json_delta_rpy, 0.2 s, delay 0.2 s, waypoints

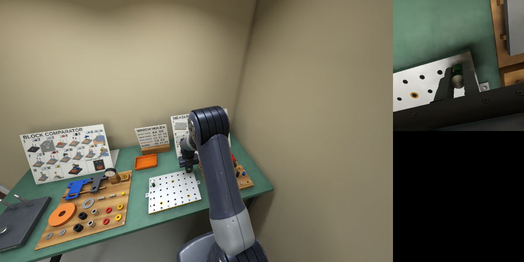R 512 50 14, 0 0 -100, 0 -100 0, 17. Base. Camera 25 132 706, 76 -20 -61, -25 -97 0

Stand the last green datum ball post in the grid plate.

{"arm": {"position": {"x": 0.5, "y": -0.2, "z": 0.3}, "rotation": {"roll": -0.5, "pitch": -0.4, "yaw": 0.6}, "grip": 0.22}, "base": {"forward": 0.5, "left": -0.2, "turn_left": 0.0}}
